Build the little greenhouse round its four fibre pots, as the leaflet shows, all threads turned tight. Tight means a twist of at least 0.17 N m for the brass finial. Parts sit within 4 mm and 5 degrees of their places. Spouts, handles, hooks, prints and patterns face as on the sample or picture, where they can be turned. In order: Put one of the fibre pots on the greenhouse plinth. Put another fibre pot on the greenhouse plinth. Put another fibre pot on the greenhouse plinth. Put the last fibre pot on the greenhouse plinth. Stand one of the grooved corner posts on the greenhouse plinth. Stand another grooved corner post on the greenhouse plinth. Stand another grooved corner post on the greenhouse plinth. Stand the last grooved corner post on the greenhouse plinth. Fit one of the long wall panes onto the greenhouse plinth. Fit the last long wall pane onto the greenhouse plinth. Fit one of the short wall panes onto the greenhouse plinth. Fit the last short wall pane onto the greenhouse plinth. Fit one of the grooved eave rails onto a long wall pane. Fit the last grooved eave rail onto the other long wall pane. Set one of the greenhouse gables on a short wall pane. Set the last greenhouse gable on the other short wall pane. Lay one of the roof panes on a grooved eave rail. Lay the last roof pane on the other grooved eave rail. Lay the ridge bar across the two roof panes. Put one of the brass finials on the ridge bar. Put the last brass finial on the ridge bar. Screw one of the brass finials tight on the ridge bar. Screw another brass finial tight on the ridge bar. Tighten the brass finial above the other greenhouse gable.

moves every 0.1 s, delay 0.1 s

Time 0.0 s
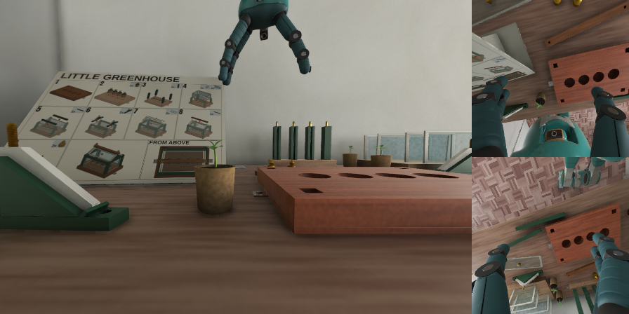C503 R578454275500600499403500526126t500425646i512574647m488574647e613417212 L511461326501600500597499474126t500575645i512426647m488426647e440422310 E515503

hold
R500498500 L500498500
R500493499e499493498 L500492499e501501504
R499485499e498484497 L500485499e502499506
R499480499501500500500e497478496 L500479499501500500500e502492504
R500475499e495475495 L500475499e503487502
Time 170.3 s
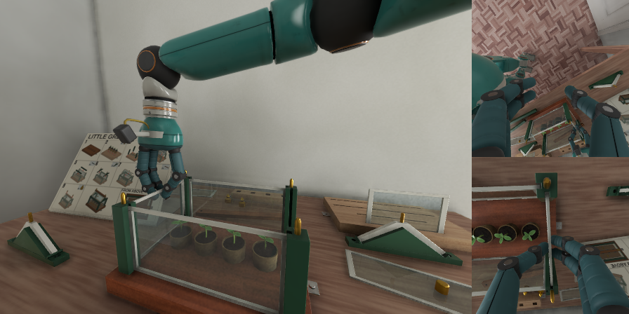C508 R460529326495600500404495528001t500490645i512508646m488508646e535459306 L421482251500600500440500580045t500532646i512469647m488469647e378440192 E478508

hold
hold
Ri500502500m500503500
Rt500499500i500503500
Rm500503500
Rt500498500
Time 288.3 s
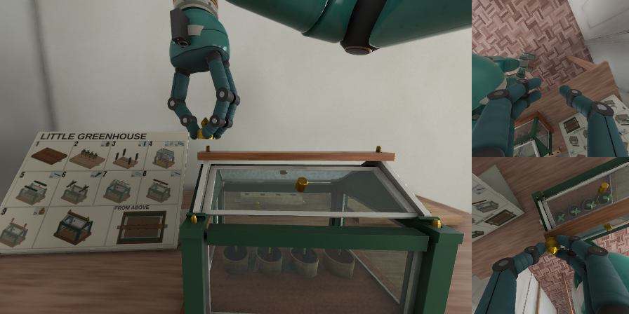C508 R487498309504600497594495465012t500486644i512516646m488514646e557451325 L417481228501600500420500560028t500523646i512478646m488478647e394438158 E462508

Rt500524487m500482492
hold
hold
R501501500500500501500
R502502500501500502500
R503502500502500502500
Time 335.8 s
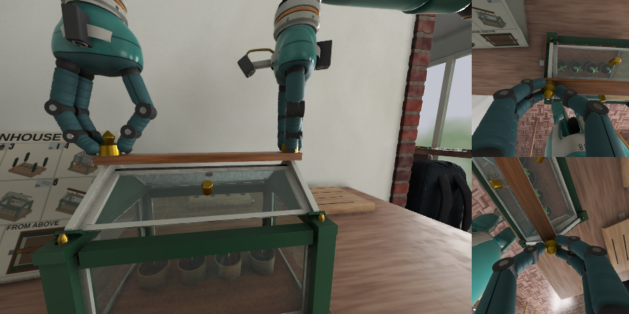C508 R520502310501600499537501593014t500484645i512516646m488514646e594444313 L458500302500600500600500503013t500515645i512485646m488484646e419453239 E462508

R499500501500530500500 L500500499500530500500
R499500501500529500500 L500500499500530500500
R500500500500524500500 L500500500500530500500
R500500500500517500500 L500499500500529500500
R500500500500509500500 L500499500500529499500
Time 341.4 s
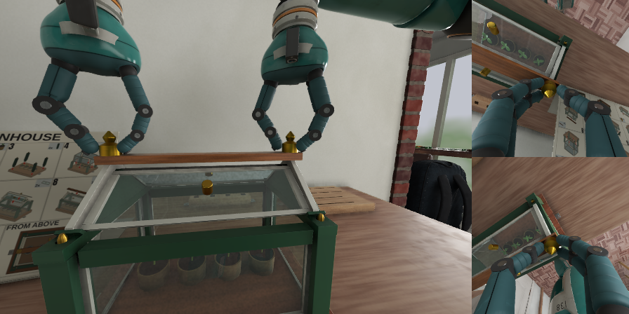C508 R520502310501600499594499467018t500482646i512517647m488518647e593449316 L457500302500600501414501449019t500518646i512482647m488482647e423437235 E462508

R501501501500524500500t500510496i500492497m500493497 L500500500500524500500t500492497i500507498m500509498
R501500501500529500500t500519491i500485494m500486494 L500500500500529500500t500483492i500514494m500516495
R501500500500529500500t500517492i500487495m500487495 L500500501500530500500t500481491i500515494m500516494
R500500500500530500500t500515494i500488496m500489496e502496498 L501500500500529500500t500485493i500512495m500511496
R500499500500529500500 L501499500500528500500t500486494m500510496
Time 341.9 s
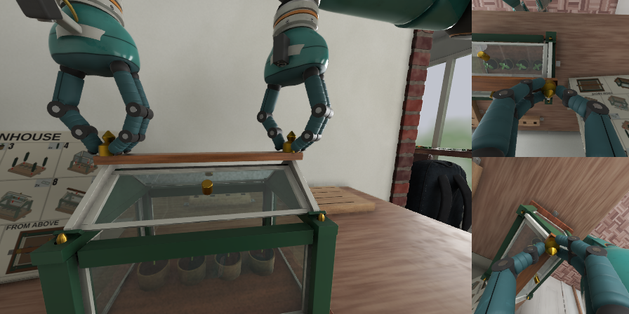C508 R520502311501600499569499428014t500484645i512515646m488516646e594449315 L457500302501600500400501493014t500516645i512484646m488486646e422440235 E462508

R500499500500521500500 L500499500500522500500
R500500500500514500500 L500500500500514500500t500484493i500514495m500511496
R500500500500510500500 L500500500500510500500t500482492i500516494m500512495
R500500500500498500500 L500500500500498500500t500481491i500516493m500513494
Lm500513495
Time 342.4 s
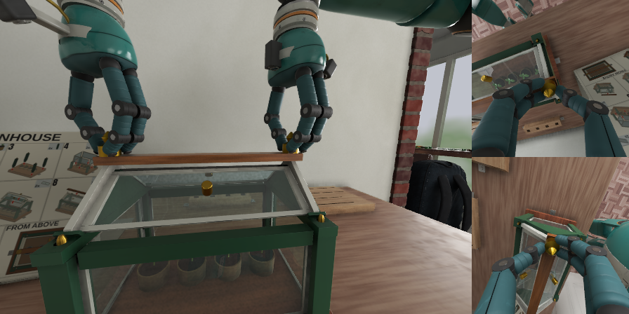C508 R520502311501600499547499412014t500484645i512515646m488516646e594448315 L457500303501600500402500520013t500515645i512484646m488486646e422442236 E462508

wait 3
Lt500486494i500512496m500510497
Rt500513494m500490497 Lt500495498i500504499m500503499
Lt500501500i500499500m500499500
Rt500513495i500489496m500491497 Lt500502500i500498500m500498500
Lt500503500i500497500m500497500
hold
Lt500502500i500498500m500498500
Li500499500
R500500500500502500500 L500500500500504500500t500501500m500498500
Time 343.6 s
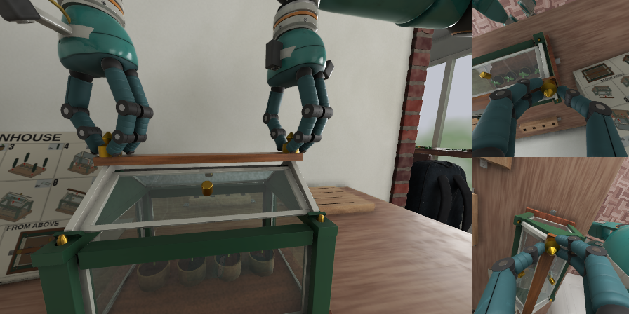C508 R520502311501600499549499413014t500484645i512515647m488516646e594449315 L457500303501600501402500518022t500520645i512480647m488482646e422442236 E462508

R500500499500512500500 L500500500500523500500t500502500m500498500
R500500499500524500500 L500499501500543500500m500498500
R501500499500529500500 L500499501500552500500i500499500
R501500499500530500500 L501499500500554500500i500499500
R501500499500530500500 L501500500500554500500
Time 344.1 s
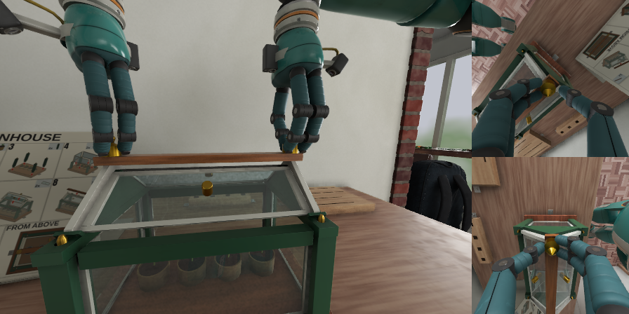C508 R520502310501600499509499400014t500484645i512515646m488516646e594448315 L457500303501600500440500580025t500522645i512479647m488480647e421445237 E462508

R500500499500530500500 L501500501501550500500
R500500499500530500500 L501500500500531500500
R500500499500529500500e499495498 L500500500500511500500i500501500
R500500499500529500500
R500499499500530500500
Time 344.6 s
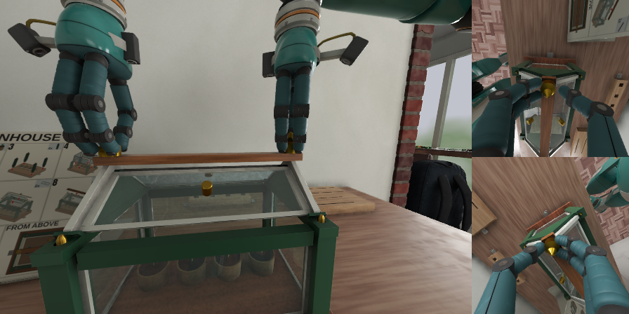C508 R520502310501600499460499408014t500484645i512515646m488516646e595447314 L457500303501600501484500599026t500522645i512479647m488479647e421447237 E462508

R500500500500531499500t500514494i500489496 L500500499500500500500
R500500500500530499500t500516493i500488495m500489496
R499499500500529500500
R499500500500530500500
R500500500500530500500
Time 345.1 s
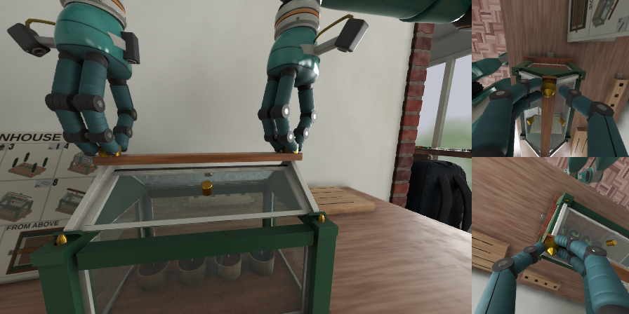C508 R520502310501600499414500449014t500484645i512514646m488516646e594447314 L457500303501600501485500599025t500522645i512479647m488479647e420447237 E462508

R499499500500530500500t500518492i500487495m500488496
R499499500500530500500m500487496
R500500500500530500500
R500500500501530500500i500489495m500487495e501496498
R499500501500529500500
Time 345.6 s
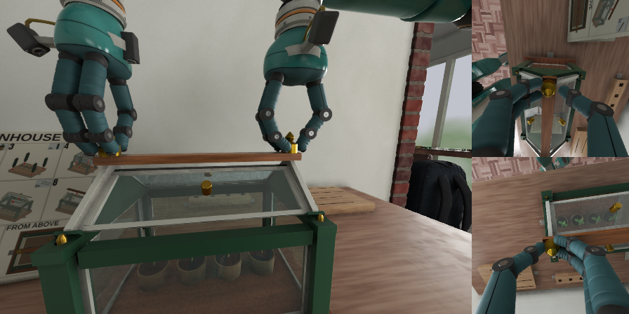C508 R520502310501600499400501503013t500484645i512513646m488517647e595446314 L457500303501600501484500599025t500522645i512479647m488479647e420447237 E462508

R500500500499492500500
hold
R500500500500492500500
hold
Rt500517492i500490496
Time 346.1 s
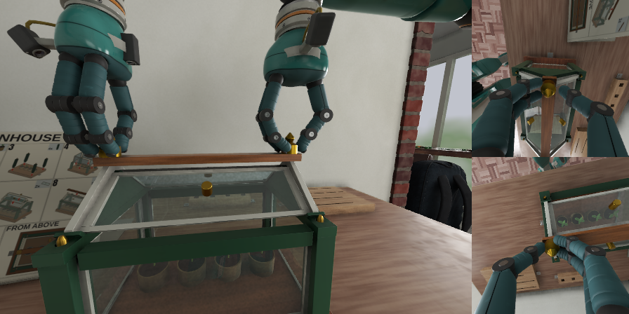C508 R520502310501600499400501497013t500484645i512513645m488516646e595446314 L457500303501600500484500599025t500522645i512479647m488479647e421448237 E462508

Rt500511495i500494498m500491497
Rt500503499i500498499m500498499
Rt500499500i500501500m500501500
Rt500498500i500502500m500502500
Rt500497500i500503500m500503500
Rt500497500i500503500m500503500
Ri500503500m500503500
Rm500502500
R500500500500506500500m500501500
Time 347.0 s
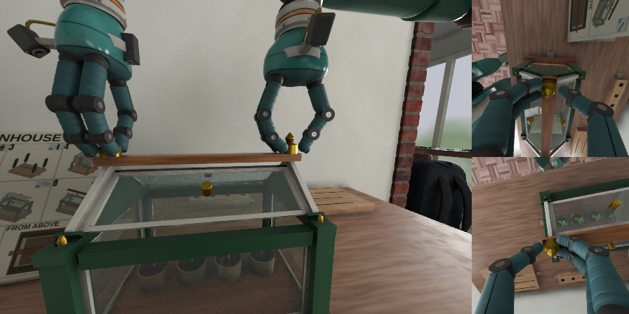C508 R520502310501600499400501497022t500480645i512517646m488521647e595446314 L457500303501600501484500599025t500522645i512479647m488479647e421448237 E462508

R500500500500524500500
R500499499500540500500
R500499499500546499500
R500499499500547499500t500499500i500501500
R499499499500547500500i500502500
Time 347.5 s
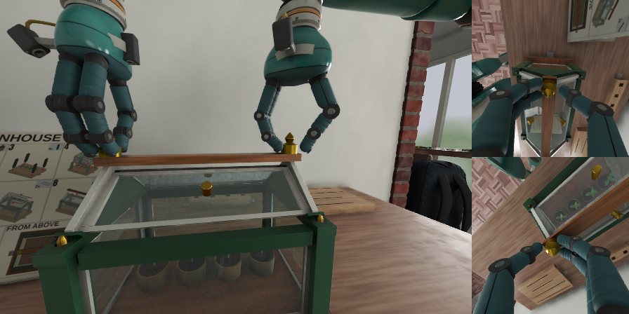C508 R520502310501600499415502553023t500479645i512518646m488522647e595446314 L457500303501600501484500599025t500522645i512479647m488479647e421448237 E462508

R499499499500547500500m500499500
R499500500500547500500
R499501500500542500500
R500500500500523500500
R500500500500507500500i500500501
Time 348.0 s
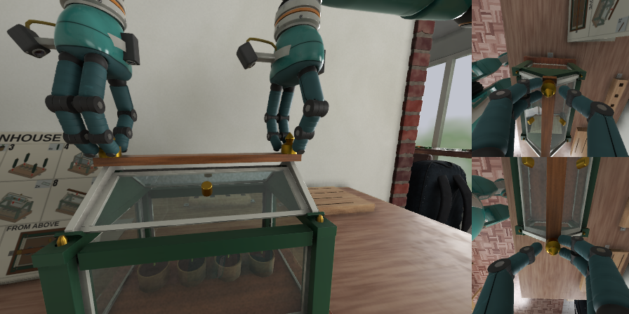C508 R520502309500600499480501598025t500478645i512520646m488521647e595446314 L457500303501600501484500599025t500522645i512479647m488479647e421448237 E462508

hold
hold
R500500501t500506500i500495500m500494500 Lt500495500i500506500m500506500
R501501502t500510500m500489500 Lt500494500i500505500m500505500
Rt500505500i500494500m500495500 L499501499t500493498i500507498m500506498
R500500500500501500500t500500499i500499499m500499499 L499501500500501500500t500484493i500514494m500513495
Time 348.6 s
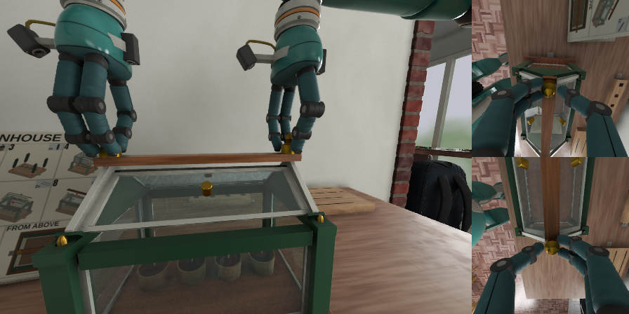C508 R520502310500600499482501598018t500483646i512518647m488518647e595446314 L457500303501600501485500599019t500518645i512482647m488483647e421448237 E462508

R500500500500505499500t500512494i500490496m500491496 L500500500500505500500t500474486i500521490m500520491
R500500499500509499500t500523488i500482492m500482492e500495499 L501500500500509500500t500473485i500522490m500521490
R500500499500510500500t500524488i500481492m500481492 L501499500500510500500t500473485i500523490m500523490
R501499499500511500500t500521490i500484494m500483493 L501499500500511500500
R501499500500511500500 L501499500500511500500i500521491
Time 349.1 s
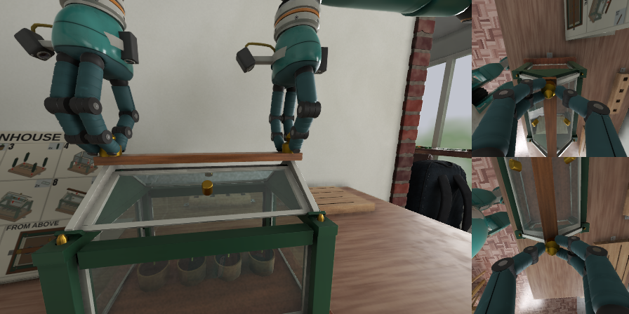C508 R520502310501600499493501600013t500485644i512515646m488516646e595444313 L457500303501600500495500600013t500515644i512486645m488485645e420448238 E462508

R500500500500510500500t500522489i500484493m500482492 L500500500500511500500
R500500500500508500500t500525487i500482492m500479491 L500500500501508500500
R501500500500505500500t500528485i500480491m500477489 L500500500501505500500
R501500500500504500500t500529484m500475489 L500500500500505500500
R501500500500504500500 L500500500500504500500
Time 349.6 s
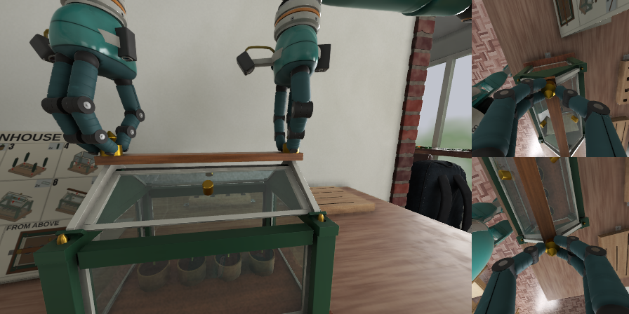C508 R520502310500600499509501600012t500485644i512513645m488516646e595444313 L457500303501600501511499599013t500515644i512486645m488485646e420449238 E462508

R501500500500504500500i500480491 L500500500500504500500
R501499500500504500500 L500499499500504500500
R501499500500504500500 L500499499500504500500
R501500500500504500500 L499500500500504500500
R501500500500504500500 L499500500500504500500
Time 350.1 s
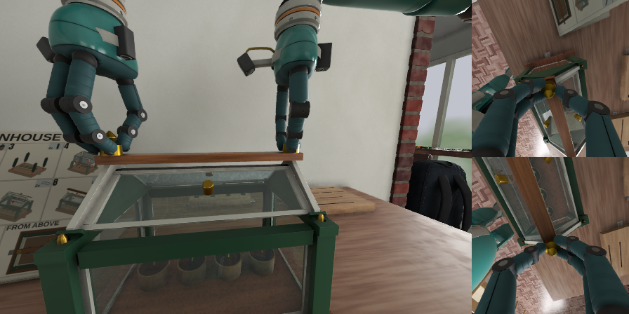C508 R520502309500600499517501599012t500485644i512513646m488516646e595444313 L458500303501600500519500598013t500515644i512485646m488486646e420449238 E462508

R501500500499504499500 L500500499500504500500
R501500500499504499500 L499500499500504501500
R501500500500504500500 L499500500500504501500
R501499500500504500500 L499499500501504500500
R501499500500505500500 L499499500501504500500
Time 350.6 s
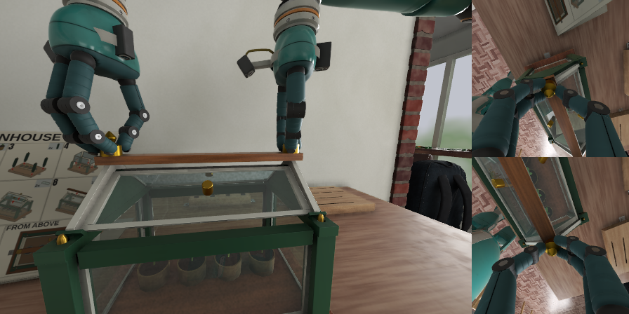C508 R520502309500600499523501597012t500485644i512513646m488516646e595444313 L458500303500600500525500597012t500515644i512485646m488487645e421449238 E462508

R501500500500505500500 L499500500500504500500
R502500500500504500500 L499500500500504500500t500473485i500523489m500520490
R502500500500504499500 L499499500500504500500
R501499500500504499500 L499499500500504500500
R501499500499504500500 L498500500500504500500
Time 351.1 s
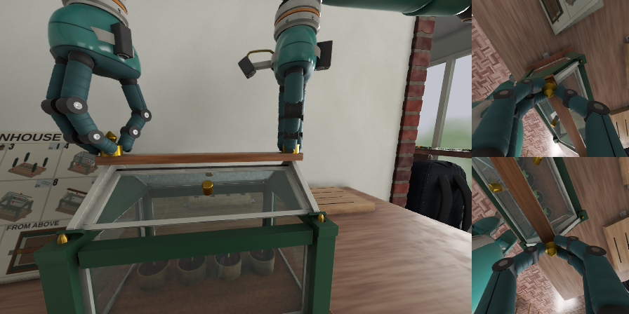C508 R520502310500600499530501595012t500485644i512513646m488516646e594444313 L458500303501600500532499595012t500515644i512485646m488487645e420449238 E462508

R502500500499504500500 L498499499500503500500
R502500500500505500500m500475488 L499499499500503500500
R501500500500505500500 L499500500500504500500
R501499500500504500500 L498500500500504500500m500518491
R502499500500504499500 L498499500500504500500
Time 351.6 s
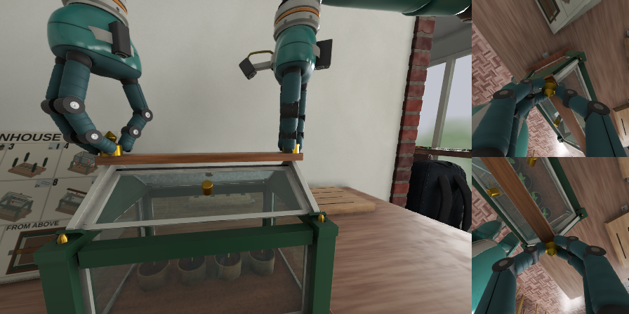C508 R520502309500600499537501593012t500485644i512513646m488516646e595444313 L458500303501600500539499592012t500515644i512484646m488488645e420450238 E462508

hold
R500500500500499500500 L500500500500499500500
hold
hold
hold
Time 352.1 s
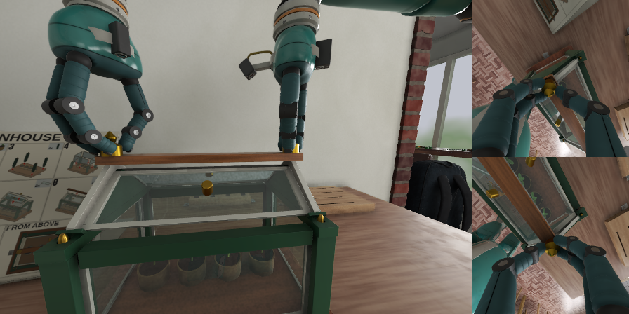C508 R519502309500600499537501593012t500485644i512513646m488516646e594444313 L458500303501600500540500592012t500515644i512484646m488488645e420450238 E462508

hold
Rt500519491i500487495m500482493 Lt500482492i500516494m500512495
Rt500505498i500497499m500496499 Lt500496498i500504499m500503499
Rt500499500i500501500m500501500 Lt500501500i500499500m500499500
Rt500498500i500502500m500502500 Lt500502500i500498500m500498500
Rt500497500i500503500m500503500 Lt500502500i500497500m500497500
Rt500497500i500503500m500503500
Ri500503500m500503500
hold
Lt500499500
Ri500502500
Rt500499500i500502500 L500500500500495500500m500500499
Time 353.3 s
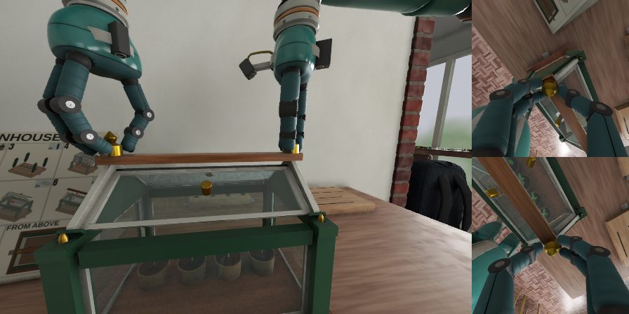C508 R520502309500600499538501593023t500480645i512519646m488522647e594444313 L458500303501600500540500592020t500519644i512480646m488484646e420450238 E462508

Rt500498500i500502500 L500499500500481500500
L499499500500469500500i500501500
L499499500500464500500
Rt500499501 L499500500499467500500t500499500
Ri500501501 L500500500499481500500t500498499m500501500
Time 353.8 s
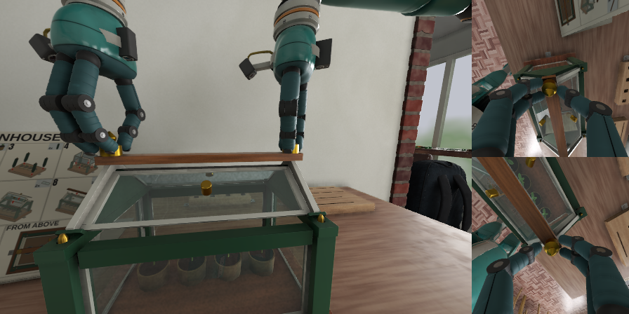C508 R520502309500600499538501593026t500478645i512521646m488522647e594444313 L458500303501600500501500600019t500519644i512481646m488484645e420448238 E462508

L500500500500494500500
Ri500501500
hold
Lt500503502i500504501m500496502
L499501500t500504502
Li500505500
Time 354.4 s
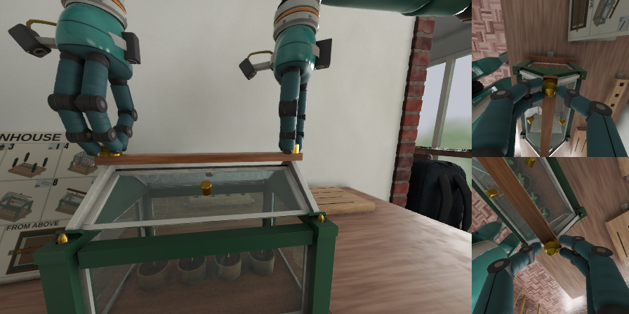C508 R520502309500600499538501593027t500477646i512522646m488522647e594444313 L458500303501600500484500599019t500518644i512481647m488484645e420448238 E462508

Lt500498500i500503499m500501500
L500500500500501500500t500485494i500511495m500512496
L500500500500506500500t500474488i500520491m500521492
L500500500500510500500t500476488i500520491
L500499500500511500500t500480491i500518493m500514495
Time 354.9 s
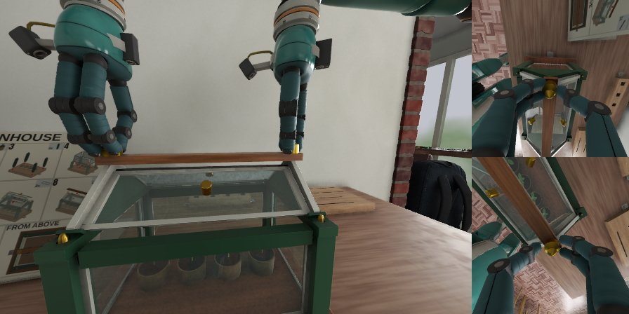C508 R520502309500600499538501593027t500477646i512522646m488522647e594444313 L457500303501600500490500600014t500516644i512485646m488486645e420448238 E462508

L500499499500511500500t500478490i500520492m500515494
L500499499500511500500t500475488i500522490m500518493
L500499500500510500500t500472485i500525488m500520491
L500499500501508500500
L501500500501505500500m500521490
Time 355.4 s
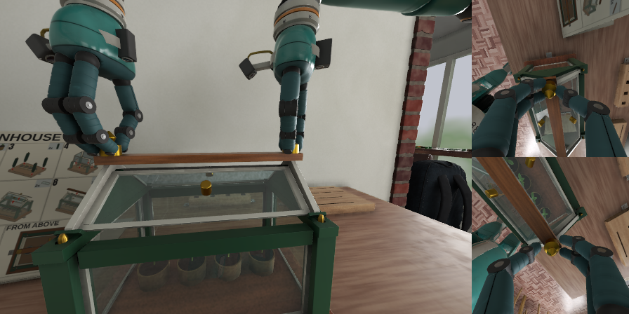C508 R520502309500600499538501593027t500477646i512522646m488522647e594444313 L457500303501600500508500600013t500516644i512486646m488486646e420449238 E462508

L501500500500504500500i500523489
L501500500500504500500
L501499500500504500500
L500499499500504500500
L500500499500505500500
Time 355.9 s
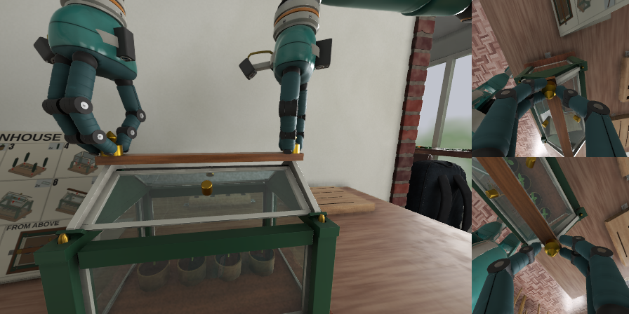C508 R520502309500600499538501593027t500477646i512522646m488522647e594444313 L457500303501600500515500599012t500516644i512487646m488486646e420449238 E462508

L500500500500505500500
L501499500500504500500
L501499500500504500500
L501499500501504500500
L500500500501504500500
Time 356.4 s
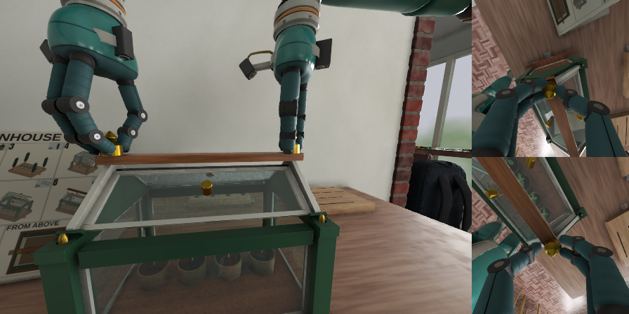C508 R520502309500600499538501593027t500477646i512522646m488522647e594444313 L457500303501600500522500597012t500516644i512487646m488486646e420449238 E462508

L500500500500500500500
hold
hold
hold
hold
Ri500499500m500499500 Lt500475487i500520491m500520491
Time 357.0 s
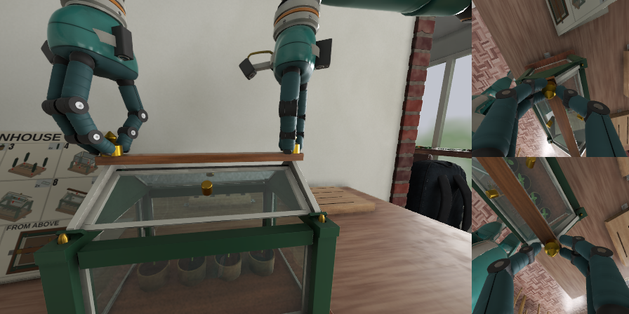C508 R520502309500600499538501593027t500477646i512521646m488521647e594444313 L457500303501600500523500597014t500516644i512487646m488485646e420450238 E462508

Lt500488495i500509496m500509496
Lt500501500i500499500m500499500
Lt500502500i500498500m500498500
Lt500503500i500498500m500498500
Lt500502500i500498500m500498500
Lt500502500i500498500
Lt500501500
Lt500499500
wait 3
R500495500t500495500i500506501m500506500 L500495500t500505500i500493500m500494500
R500490500 L500490500t500507500i500491500m500493500
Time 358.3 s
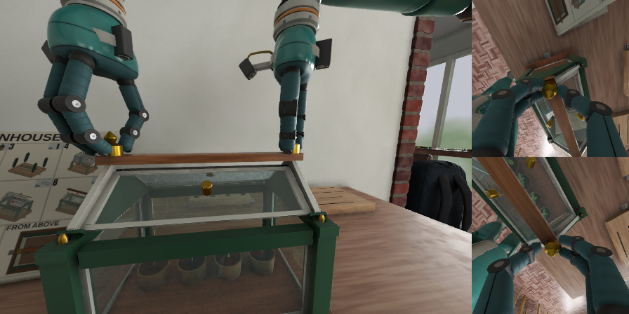C508 R520502309500600499538501593027t500477646i512521646m488521647e594444313 L457500303501600500524500597020t500519645i512483646m488481646e420449238 E462508

R500481500i500505500 L500481500t500507500m500493500
R500474499 L500474500t500505501
R500471499 L500470500i500498500
R501472500 L500473500
R500479500 L500479500
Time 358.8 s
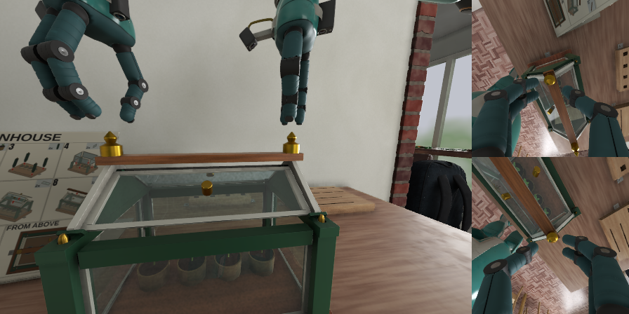C508 R520488310500600499538501593037t500472646i512527647m488527647e594441312 L457486303501600500524500597037t500528645i512474646m488474646e423443237 E462508

R500487500 L500486500
R500494500
hold
L500500500
hold
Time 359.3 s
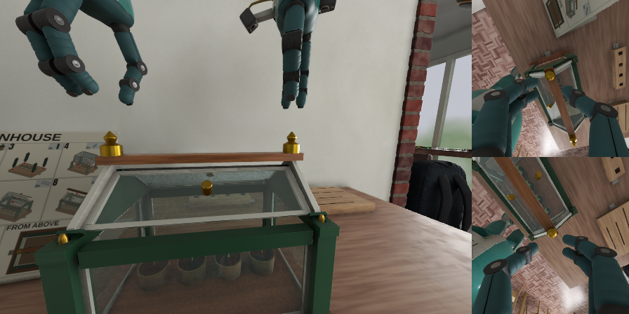C508 R520484309500600499538501593037t500472646i512527647m488527647e593440312 L457483303501600500524500597037t500528646i512474646m488474646e424441237 E462508

hold
hold
hold
hold
hold
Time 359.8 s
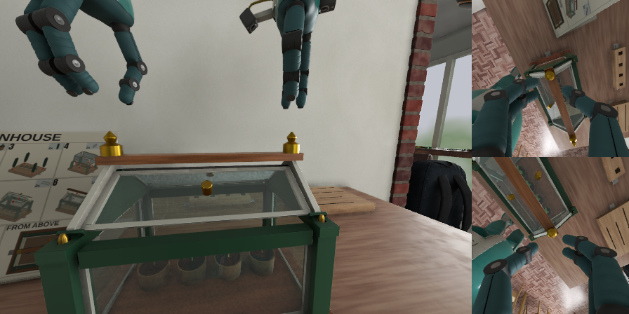C508 R520484309500600499538501593037t500472646i512527647m488527647e593440312 L457482303501600500524500597037t500528646i512474646m488474646e424441237 E462508

done
